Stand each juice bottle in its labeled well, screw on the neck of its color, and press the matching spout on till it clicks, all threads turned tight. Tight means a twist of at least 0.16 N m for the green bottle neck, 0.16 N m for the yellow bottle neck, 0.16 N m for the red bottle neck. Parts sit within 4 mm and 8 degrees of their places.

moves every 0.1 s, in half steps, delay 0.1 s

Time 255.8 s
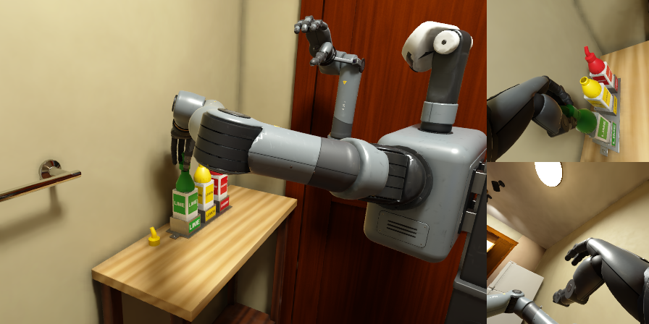C516 R542489479453532418474406479068t517504624i527589625m506589625r484589621e586585519 L458576488493599507528509405023t516472623i525433625m506432624r486438621e494532375

L502500501502500501500
L504500502506500501500t504474491i498519494
L504502502506500501500t503480494i499515495m500506498
L503504499504500502500
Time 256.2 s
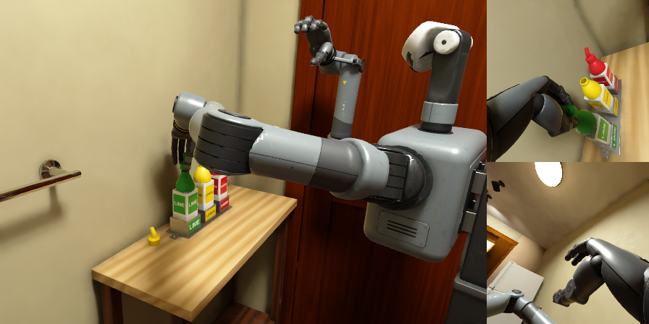C516 R542489479453532418474406479068t517504624i527589625m506589625r484589621e586585519 L459576488493599510528512405024t518473623i525433625m506432624r486438621e494532375

L502504501
L500504500
L500506500t503476492i499516495m500507498
L500508500499500497500t503475491i499517494
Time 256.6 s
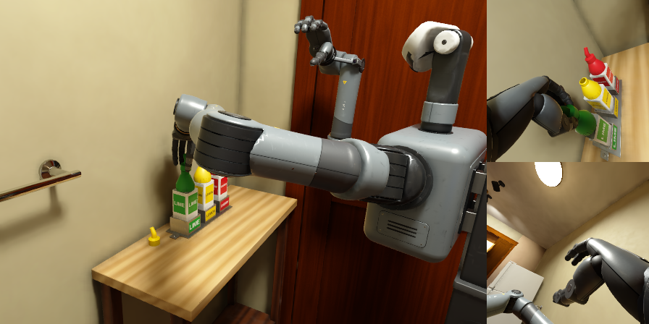C516 R542489479453532418474406479068t517504624i527589625m506589625r484589621e586585519 L459577488492599511528513405024t518473623i525433625m506432624r486438621e494532374

L497510501495500493500t503474491i499518494m500508498
L495508504489500487500
L497508505489502487500t503474491m500508497
Lt504470488i498520493m500509497
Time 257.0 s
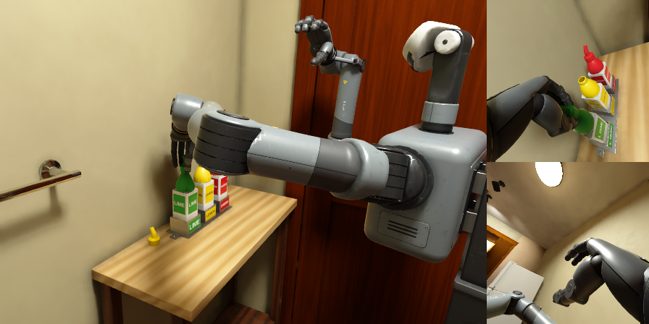C516 R543489479453532418474406479068t517504624i527589625m506589625r484589621e586585519 L459578489499600505529505404024t518473623i525433625m506433624r486438621e493533378

L497510501496500498500t504466486i498522492m500510497
L498510499t505463484i498524491m500511497
Lm500511496
L500510500t506465485i498523491
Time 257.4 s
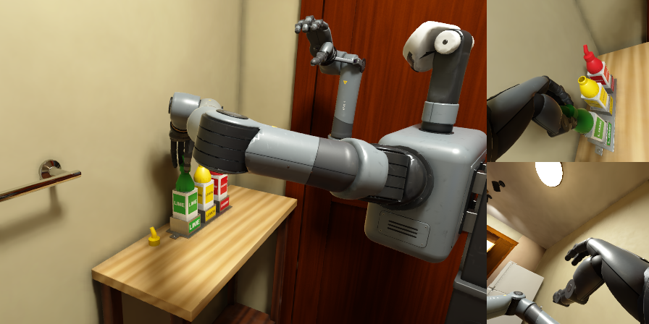C516 R543489478453532418474406479068t517504624i527589625m506589625r484589621e586585519 L458578489499600505529505404023t516473623i525434624m506432624r486438621e493533379

L500502500t506467486i498522492m500511496
L500494500t506467487m500510497
L501492498505500507500t506468487i498521493
L505490496513500514500
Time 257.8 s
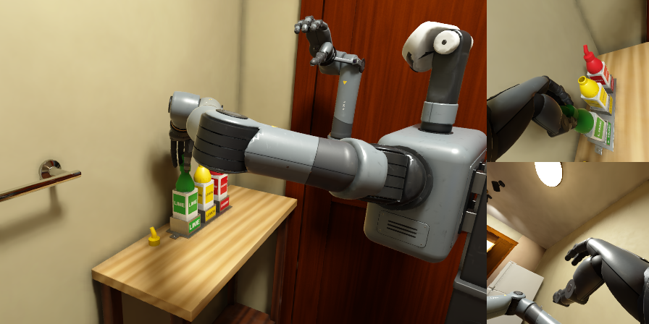C516 R542489479453532418473406479068t517504624i527589625m506589625r484589621e586585519 L458577489497600506528506404023t517472623i525433625m506432624r486438621e493532378

L506494494511500513500t505470488
hold
L502500501t505472490i498520493m500510497
hold
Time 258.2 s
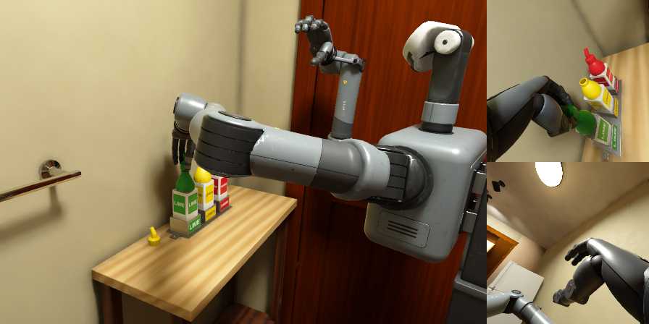C516 R543489478453532418474406479068t517504624i527589625m506589625r484589621e586585519 L459576488492599511528513405023t517472623i525433625m506432624r486438621e494532374

hold
Lt504473490i498519493m500509496
hold
L498502499501500498500
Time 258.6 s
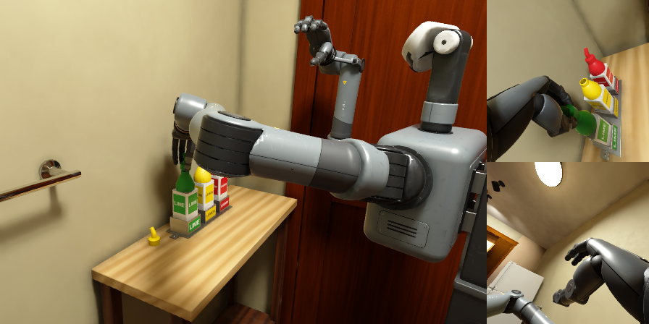C516 R542489479453532418474406479068t517504624i527589625m506589625r484589621e586585519 L459576488492599511528512405024t517473623i525433625m506432624r486438621e494532374

L497504501502500496500t505472489m500509497
L499504502t505471489i498520493e502494501
L500506500
L500506500498500499500
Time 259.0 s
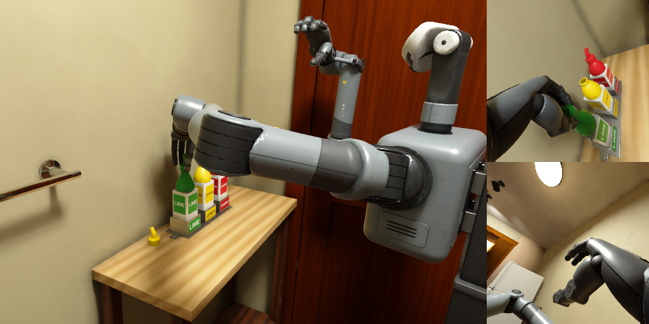C516 R542489479453532418473406479068t517504624i527589625m506589625r484589621e586585519 L458577489494599511528513405023t517473623i525433625m506432624r486438621e494532374

L500508500494500494500
L496510503491500488500
L495508504489500487500
hold
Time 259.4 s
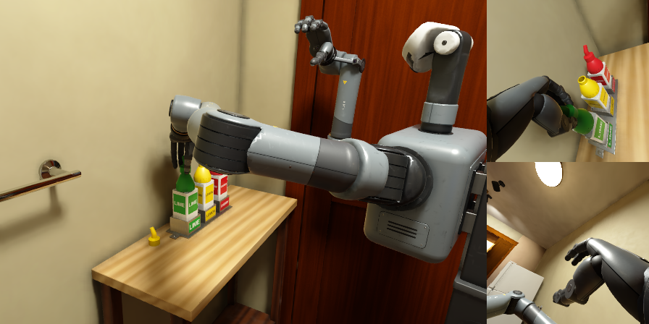C516 R542489479453532418474406479068t517504624i527589625m506589625r484589621e586585519 L458579489499600506529506404023t517473623i525433625m506432624r486438621e494532377

hold
L501498498500500500500
L500498500
hold
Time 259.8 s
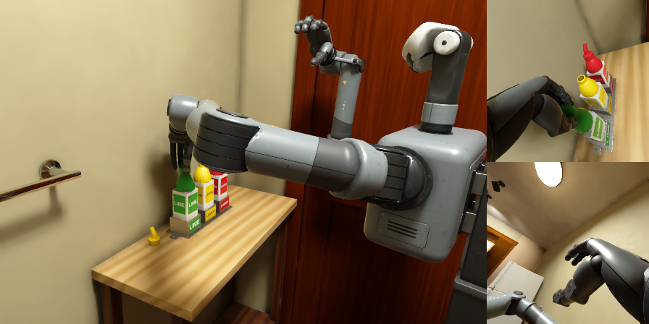C516 R543489479453532418474406479068t517504624i527589625m506589625r484589621e586585519 L458579489501600504529504404023t517473623i525433625m506432624r486438621e493532379

L500502500t506462483i498525490m500513495
L500508500t506460481i498527489
L500514500
L500516500m500514495
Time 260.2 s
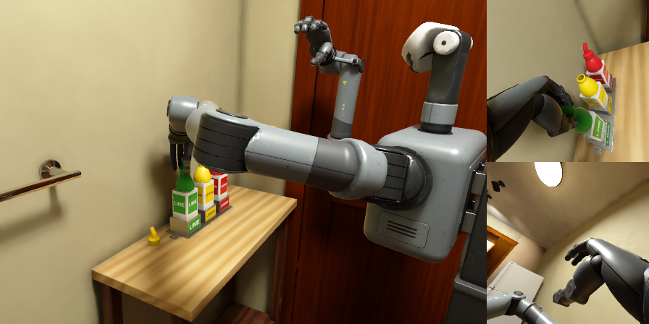C516 R543489479453532418474406479068t517504624i527589625m506589625r484589621e586585519 L458580489501600504529504404023t516472623i525433625m506432624r486438621e493533379

L501520498
L500526500
L500532500
L498538499
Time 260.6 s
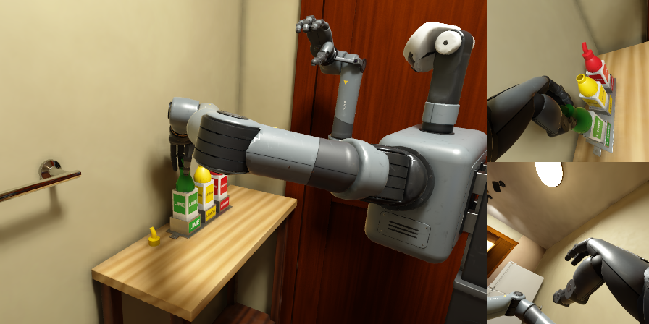C516 R543489478453532418474406479068t517504624i527589625m506589625r484589621e586585519 L458581489500600506529505404023t516472623i525433625m506432624r486438621e493533379

L498542499t507460480m500513496
R493502505 L497544501
L497544501
L497544501
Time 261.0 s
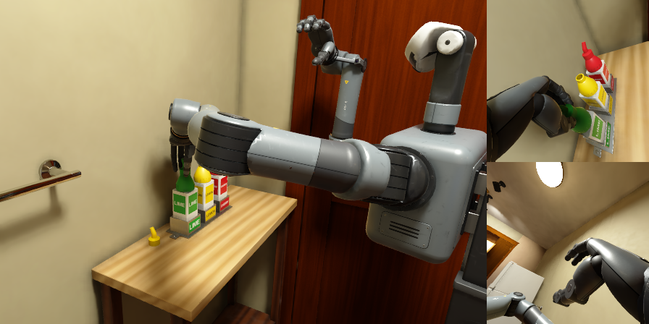C516 R544489478453532418474406479068t517504624i527589625m506589625r484589621e586585519 L458581489499600506529506404023t515471622i525433625m506431624r486438621e493534379

hold
hold
L497528501t508462482i498525490
L497514501t507464484i498524491m500512496
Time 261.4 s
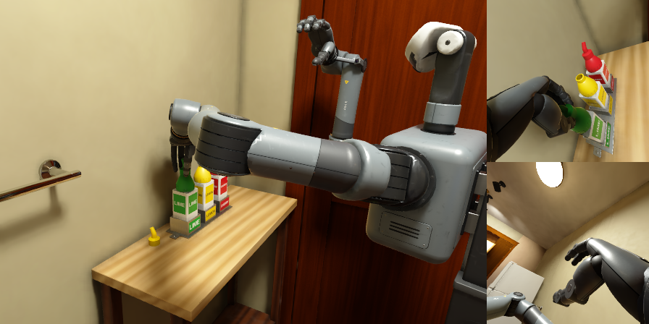C516 R544489478453532418474406479068t517504624i527589625m506589625r484589621e586585519 L458581489499600506529506404023t514471622i525433624m506431624r486438621e493534379

L496502503t507466485i498523492
L497492501t507467486i498522492m500511496
L498492499t506468487i498521492
Lt506470488i498521493
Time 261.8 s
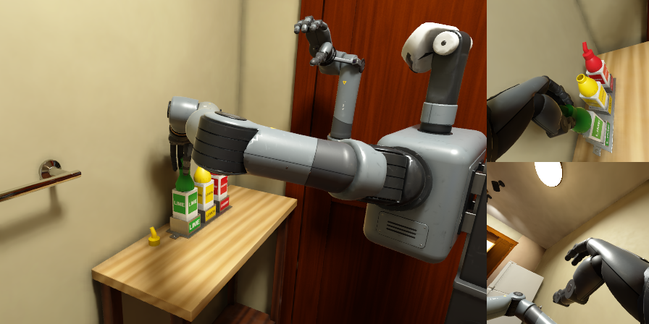C516 R542489479453532418473406479068t517504624i527589625m506589625r484589621e586585519 L458580489501600504529504404023t514471622i525433625m506431624r486438621e493533379

Li498520493
R501500498 Lt506471489m500511497
hold
Lt504482495i499512497m500506498
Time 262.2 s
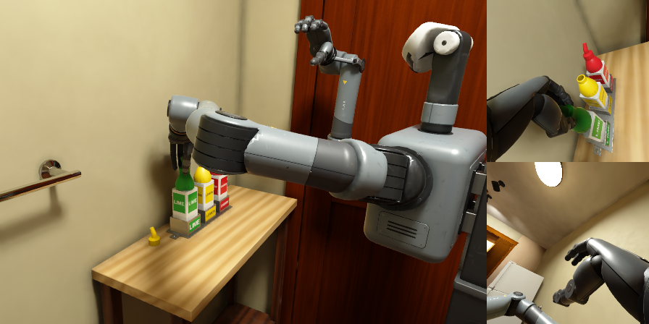C516 R542489479453532418474406479068t517504624i527589625m506589625r484589621e586585519 L458580489501600504529504404023t514471622i525433625m506430625r486438621e493533379

L501504498t501497499i500502499m500501499
L503506499t500501500i500499500m500499500r500499500
Li500499500m500499500r500498500
L500488500t500501500i500498500m500498500r500497500
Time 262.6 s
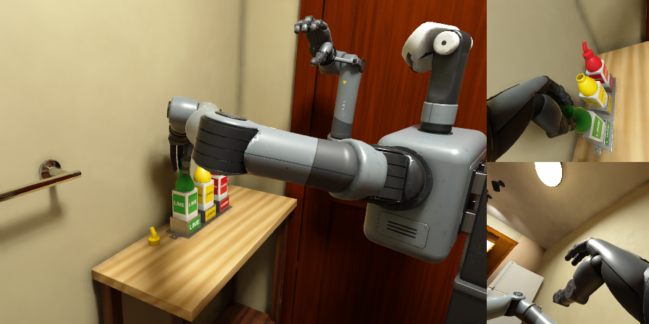C516 R542489479453532418474406479068t517504624i527589625m506589625r484589621e586585519 L458580489501600504529504404027t514474623i525432625m506429625r486437621e493533379

L500462500500498500500t500501500i500498500m500497500r500497500
L508436493500492500500t501508500i501493500m500492500r499490500e509472491
L529422477502480501500t502509501i501493500r499488500
L550422459503472504500t502507501m500497500r499491500
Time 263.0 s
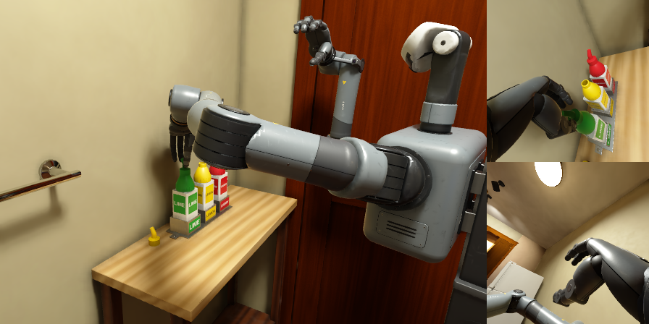C516 R542489479453532418473406479068t517504624i527589625m506589625r484589621e586585519 L460569487500600505536504407040t515480623i526425625m506422625r485427621e495528376

L565436440503470504500t502503501m500501500
L567454427501470503500m500502500
L561468417501468503500t501500500
L533484418501468503500
